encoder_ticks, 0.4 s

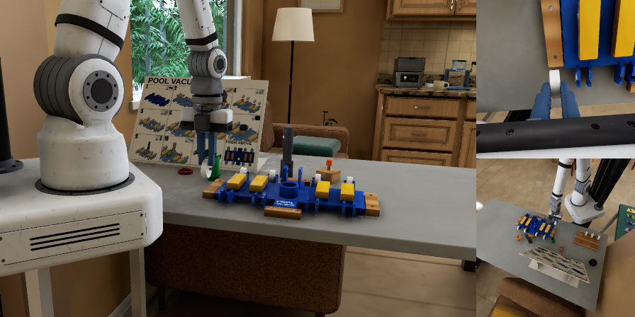R joints -24 17 142 1 21 -24, 354 130 920, 0 1 -100, 72 -69 -1, 13. Torso joints 534. Base. Camera -60 -752 1169, 48 84 -24, 87 -49 2
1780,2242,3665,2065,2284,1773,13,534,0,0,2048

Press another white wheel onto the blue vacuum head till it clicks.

1892,2278,3657,2049,2258,1676,0,534,0,0,2048
